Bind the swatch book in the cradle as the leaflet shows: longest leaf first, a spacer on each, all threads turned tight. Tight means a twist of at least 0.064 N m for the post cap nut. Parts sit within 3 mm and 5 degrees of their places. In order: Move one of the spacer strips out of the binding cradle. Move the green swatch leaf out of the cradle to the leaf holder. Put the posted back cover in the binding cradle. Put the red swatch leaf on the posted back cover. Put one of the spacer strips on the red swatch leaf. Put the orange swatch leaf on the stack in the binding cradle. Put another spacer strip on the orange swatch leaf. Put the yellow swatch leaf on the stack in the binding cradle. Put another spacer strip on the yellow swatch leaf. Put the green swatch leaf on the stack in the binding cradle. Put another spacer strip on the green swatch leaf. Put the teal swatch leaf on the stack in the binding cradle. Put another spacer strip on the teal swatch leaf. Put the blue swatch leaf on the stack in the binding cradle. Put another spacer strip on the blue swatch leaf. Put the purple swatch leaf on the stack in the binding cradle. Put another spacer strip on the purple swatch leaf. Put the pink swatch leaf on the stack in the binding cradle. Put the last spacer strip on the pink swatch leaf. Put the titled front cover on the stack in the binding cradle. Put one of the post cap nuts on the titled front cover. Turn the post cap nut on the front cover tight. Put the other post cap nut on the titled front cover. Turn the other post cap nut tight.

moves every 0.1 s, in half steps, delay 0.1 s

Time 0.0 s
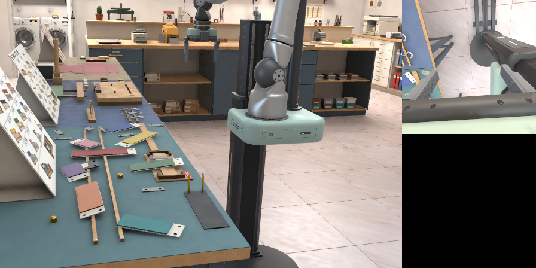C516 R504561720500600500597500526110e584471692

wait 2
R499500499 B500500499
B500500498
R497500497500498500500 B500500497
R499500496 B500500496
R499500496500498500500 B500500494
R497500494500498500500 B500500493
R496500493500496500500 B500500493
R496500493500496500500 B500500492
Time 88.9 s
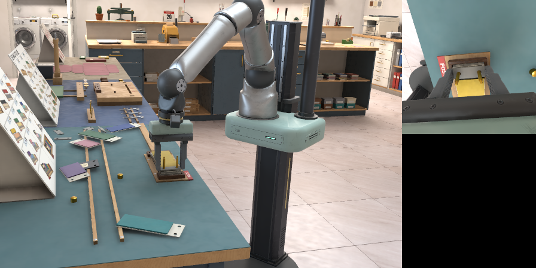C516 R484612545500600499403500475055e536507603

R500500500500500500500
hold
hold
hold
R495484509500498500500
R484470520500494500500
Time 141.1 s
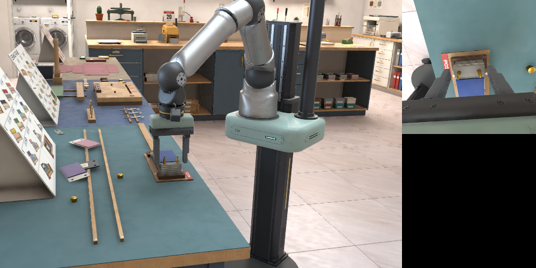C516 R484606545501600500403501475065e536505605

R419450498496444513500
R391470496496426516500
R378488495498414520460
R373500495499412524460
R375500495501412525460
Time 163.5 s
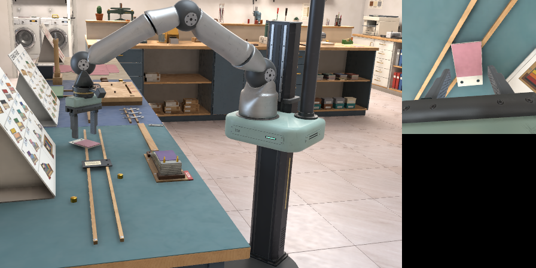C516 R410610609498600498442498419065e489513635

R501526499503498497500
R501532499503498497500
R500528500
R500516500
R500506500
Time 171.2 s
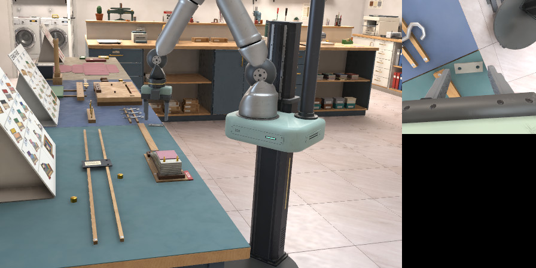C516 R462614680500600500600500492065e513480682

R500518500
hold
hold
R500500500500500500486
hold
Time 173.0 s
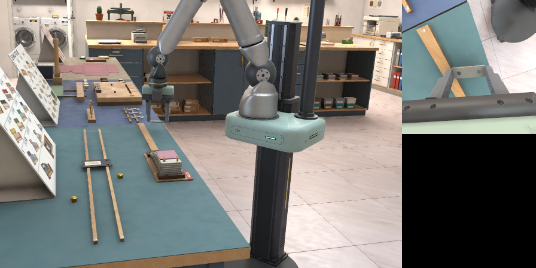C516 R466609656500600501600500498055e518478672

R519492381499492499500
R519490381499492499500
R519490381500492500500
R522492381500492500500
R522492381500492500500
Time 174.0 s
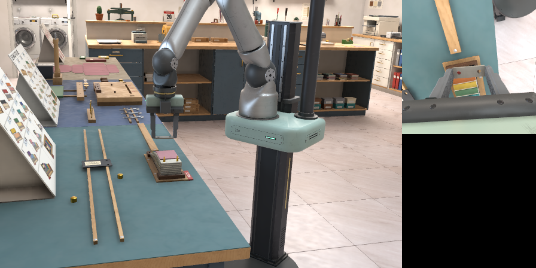C516 R477604590500600501599500514055e517485644

R519492381500492500500
R519492381500490500500
R520492386500490500500
R520492395499492501500
R515494420
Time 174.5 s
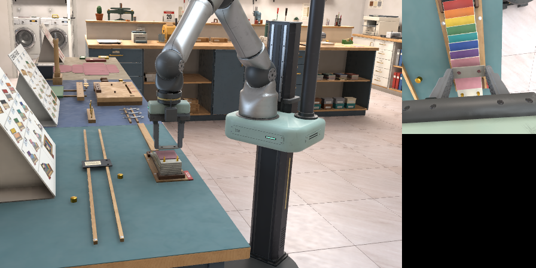C516 R482601557500600502597500523055e515496626

R508498447499496499500
R502498474
hold
hold
hold
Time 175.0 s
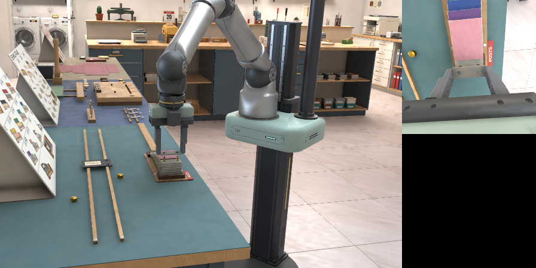C516 R484600544500600501597500526055e515502619

R499508501
R500514500
R500516500
R500516500
R500516500
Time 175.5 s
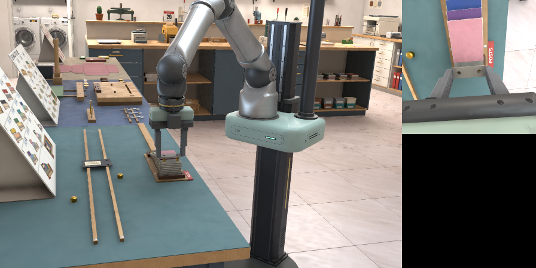C516 R484603544500600501597499526055e514503618

R500514500
R500508500
R500502500501500501510
hold
hold
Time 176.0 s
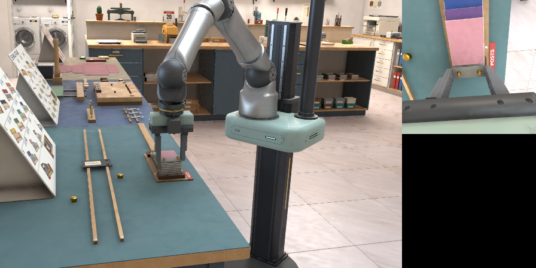C516 R484606545500600502597500526057e514504617

hold
hold
hold
R496480502499504499500
R485466505500512500500
R448480517499542501500
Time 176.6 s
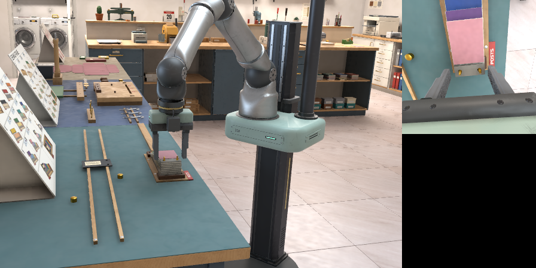C516 R483603545500600501597500523065e514503618

R413506528499572501500e471514508
R391518537500586500500
R389518538499590501500
R389520538499592501500
R388520537499590501500
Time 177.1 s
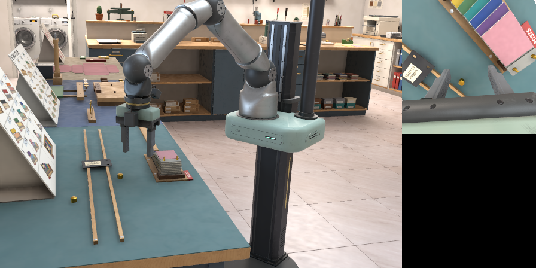C516 R458605553500600501588501453065e508507619

R389520536499588501500
R399518534499584501500
R423514526499564501500
R448510517500542500500
R476504508500520500500
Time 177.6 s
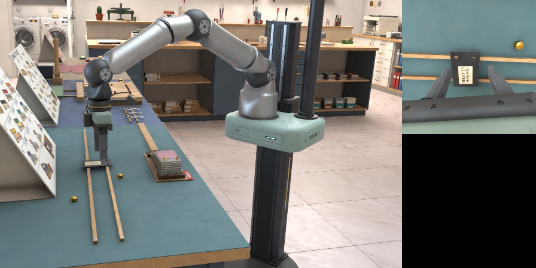C516 R432609562500600500535500406065e497520618

R492502503
hold
hold
R500514500
R500528500
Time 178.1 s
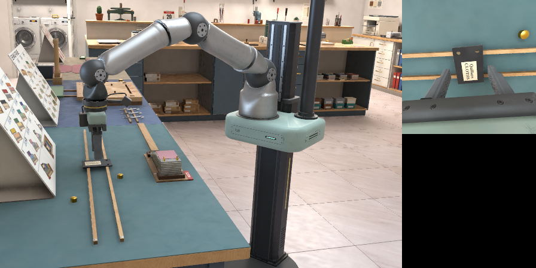C516 R430610563500600500529500404065e495522618

R500534500
R500528500
R500516500
hold
hold
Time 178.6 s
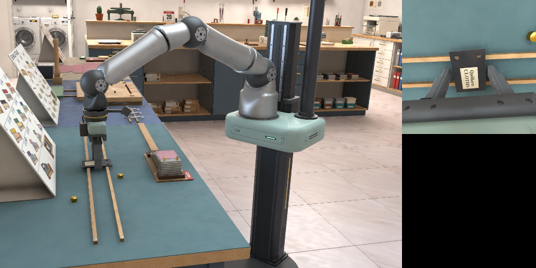C516 R430617563500600500530500404065e494525617

R500500500500500500488
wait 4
R500500500500500500495
hold
hold
R503482500500502500500
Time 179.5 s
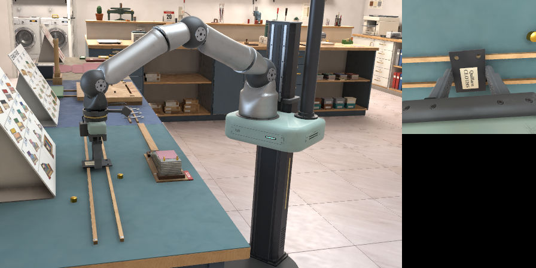C516 R430617563500600500530500404057e494525617

R511466497500510500500
R538456492500534500500
R566460485500558500500
R583468482500572500500
R589480482500578500500
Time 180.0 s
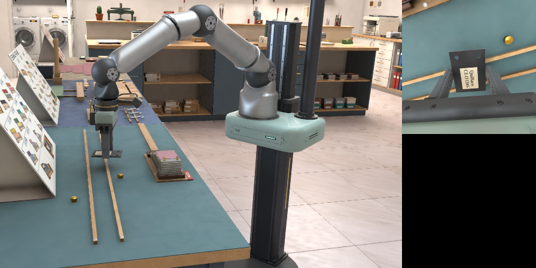C516 R441608561500600500498500400057e501516617

R591484482501582499500
R591484482501582499500
R590484481501582501500
R590484481501580501500
R589484482501578499500
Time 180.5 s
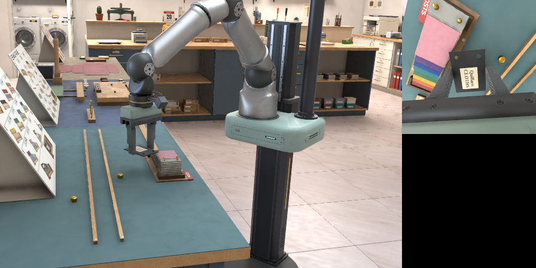C516 R466603555500600500428500430057e521504612

R579488484501572499500
R559494487500554500500
R538498492500534500500
R517500497500518500500
R504500498
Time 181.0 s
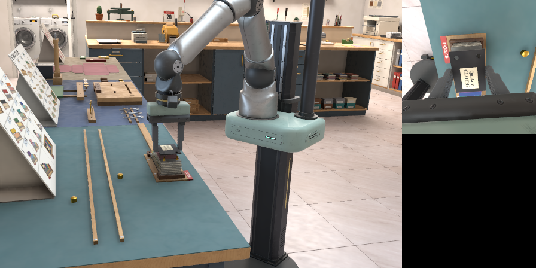C516 R482601552501600500403501474057e536499610

hold
hold
R500508500
R500516500
R500520500
R500518500
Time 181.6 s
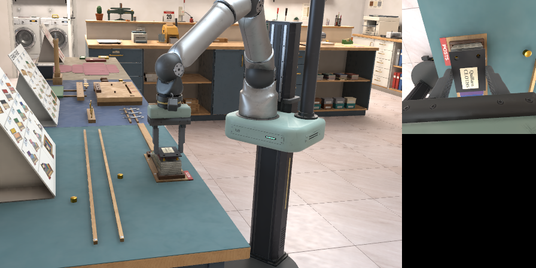C516 R482603552500600500403500475057e536500609

R500510500
R500504500500500500510
hold
hold
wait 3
R496486499500490500500
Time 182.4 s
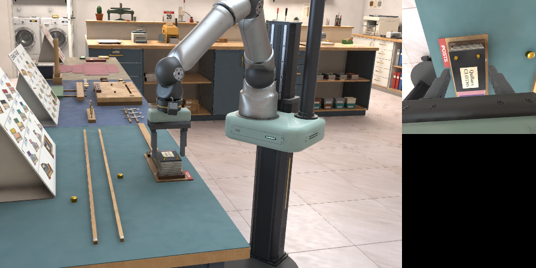C516 R482605552500600500403500475067e535501608

R489474497500478500500
R477474495500456500500
R469482490500434500460
R460492487499422499460
R460498487499418499460
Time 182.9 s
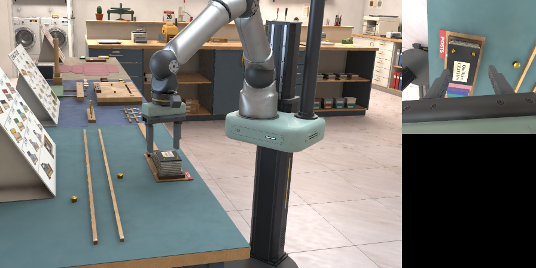C516 R478600550500600500416500445067e531501610

R459500488500418500489
R460500487500418500500
R459502486500418500500
R459502488500416500500
R460502487500416500500
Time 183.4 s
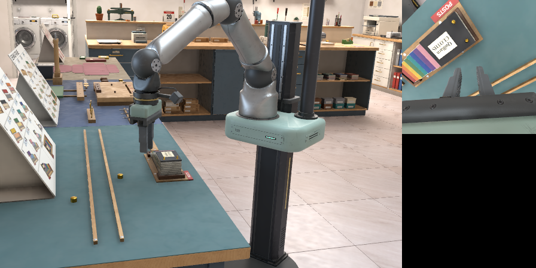C516 R466600547500600500480500402026e519507611

R459502488500418500500
R460504487500418500500
R460508487499418499500
R461526488499422499500
R464542491500430500500
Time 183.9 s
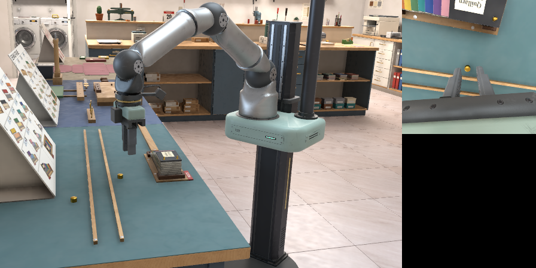C516 R455601543500600500556500417026e508516612

R479546494499456501500
R491540497499482501500
R500524497
R501508499
R500500500500500500500
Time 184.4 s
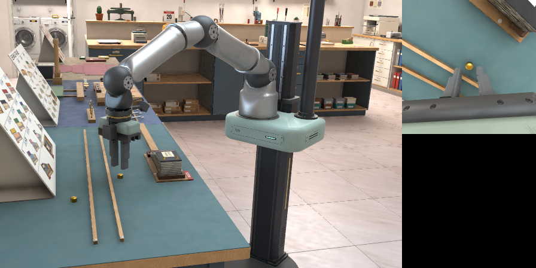C516 R450611542500600500581500442026e502524610

hold
R500500500
R501502501
R500514500
R497528500
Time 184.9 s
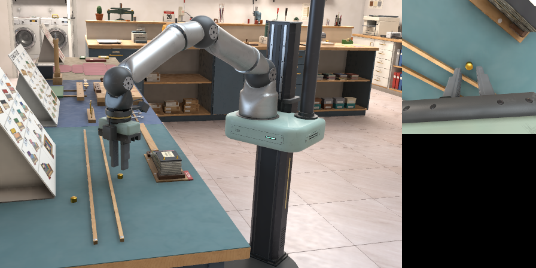C516 R450611542500600500581500442026e502524610

R497532500
R500528500
R500516500
R500506500
hold
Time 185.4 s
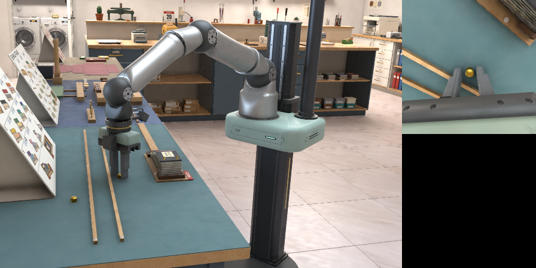C516 R450618542500600500581500442026e502528609

R500500500500500500484
hold
hold
hold
R500500500500500500496
R500500500500500500505
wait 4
R503482500500492500500
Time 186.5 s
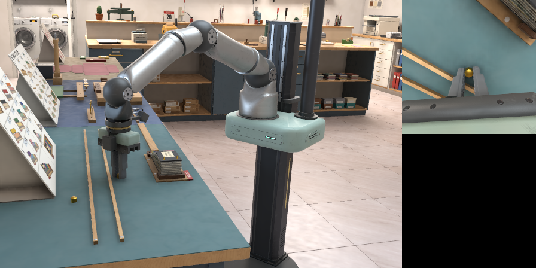C516 R450618542500600500581500442014e501528609

R508466500500480500500
R518458501500456500500
R526462502500434500500
R530470503501422499500
R531478502501418499500
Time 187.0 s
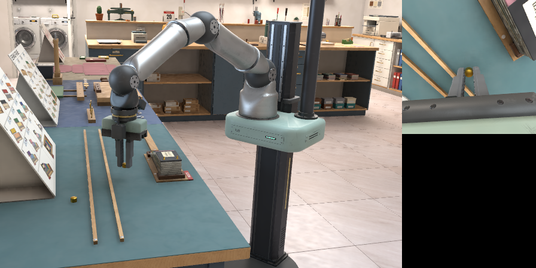C516 R454609542500600500598500478014e503521612

R533482501500416500500
R534484502500416500500
R531484502500416500500
R531486502500416500500
R533486503500416500500
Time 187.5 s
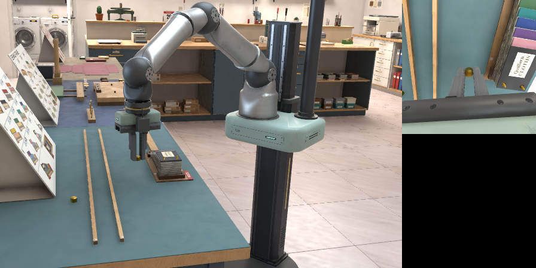C516 R463604543500600500583500555014e503514617

R531486502501416499500
R533486501501414499500
R533486501500416500500
R531486502499416499500
R531486502499416499500
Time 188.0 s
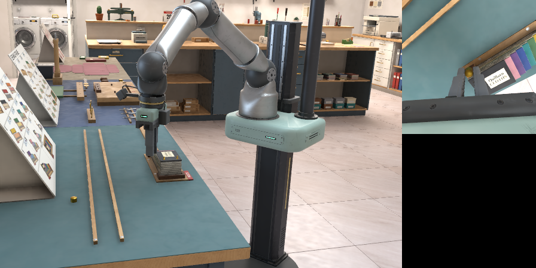C516 R472601543500600500517500598014e503510621

R531486502500418500500
R531486502500424500500e491494516
R521492501501444499500
R513496501501464499500
R507498501500482500500
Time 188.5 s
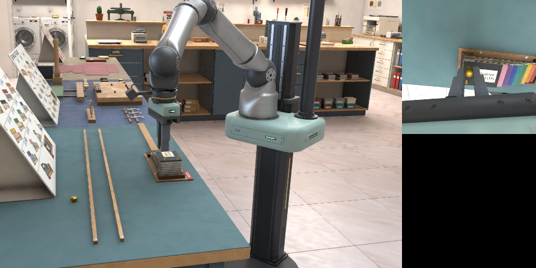C516 R479597543500600500453500588014e501508625

R501498501500494500500
hold
hold
R501512499
R501522499
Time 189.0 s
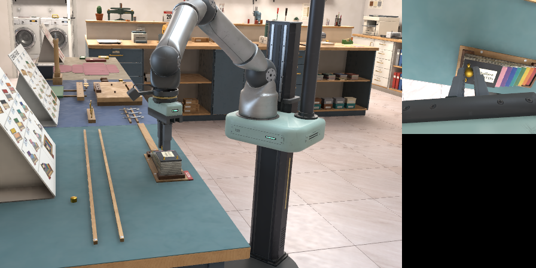C516 R480597544500600500448500586014e501507626

R500522500
R499516501
R500514500
R500514500
hold
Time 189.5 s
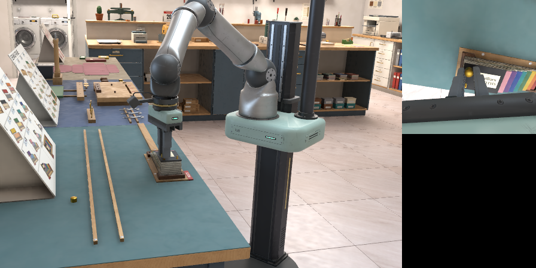C516 R480602544500600500448500586014e500509625

hold
R500502500
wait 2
R500502500500508500500
R500502500500550500500
R500502500500594500500
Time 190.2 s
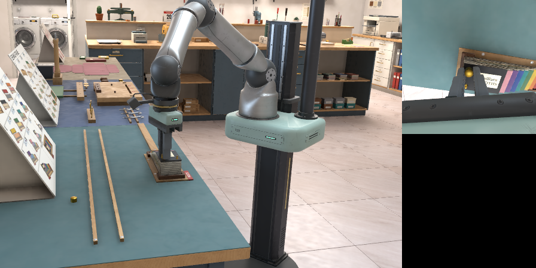C516 R480603544500600500455500589014e500509624

R500502500500612500500
R499502501501616501500
R499502501501616501500
R499502501500618500500
R499502501500616500500
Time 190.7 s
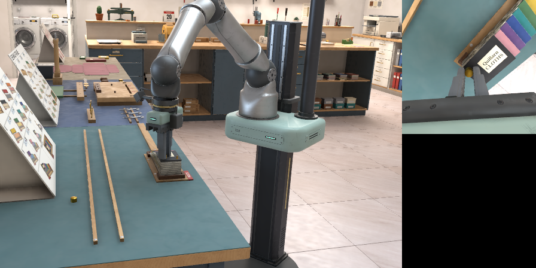C516 R480603543500600500557500582014e507506621

R499502501501616501500
R500502500501616501500
R501502501500618500500
R501502501500618500500
R501502501500616500500
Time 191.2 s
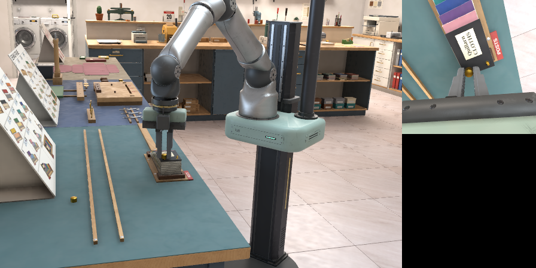C516 R480603544500600499599500484014e516504616

R501502501500616500500
R501502501500616500500
R501502501501616499500
R501502499501616499500
R501502499500616500500
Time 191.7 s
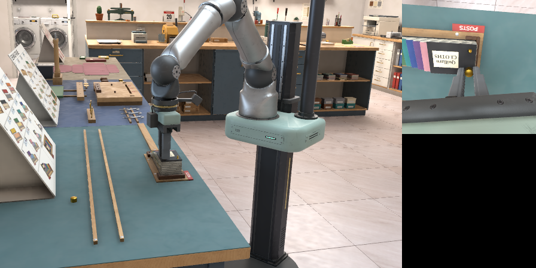C516 R480603544500600500530500405014e524503611

R501502499501616501500
R500502500500618500500
R501502499499618501500
R500502500500616500500
R501502499500616500500
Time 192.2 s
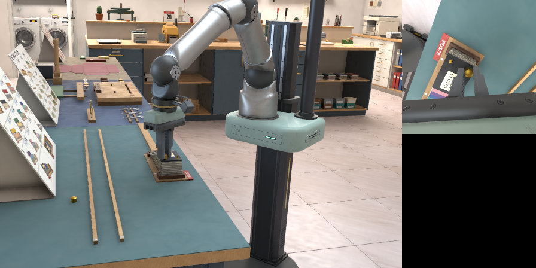C516 R480603544500600500427500432014e532505606

R499502499501616501500
R499502499501608501500
R499502499499568501500
hold
hold
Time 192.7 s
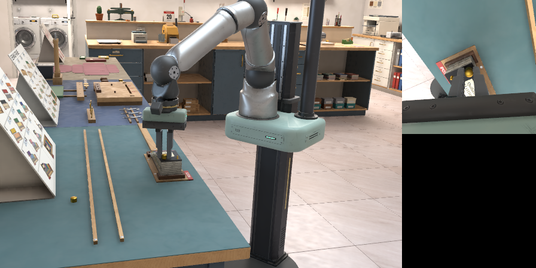C516 R480603544500600500401500510014e538508602

R499502499500500500500
hold
hold
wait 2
R500502500500500500510
R500502500500500500507
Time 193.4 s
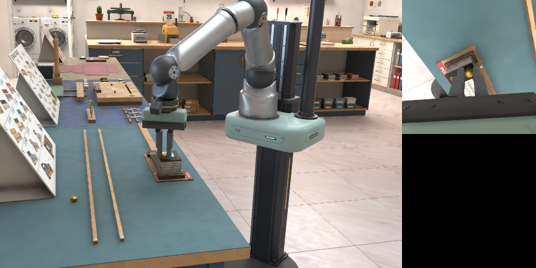C516 R480603544500600500401500511014e538508602

R500502500500496500500
R500500500500460500500
R500500500500416500500
R499498499500396500500
R500498500500390500500
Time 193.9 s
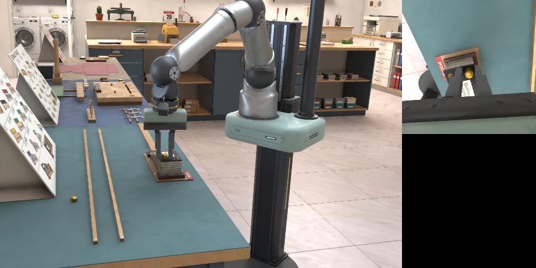C516 R480604544500600500402500479021e536507603

R500500500500388500500
R500500500500390500500
R499500499500390500500
R500500500500390500500
R500500500501390499500
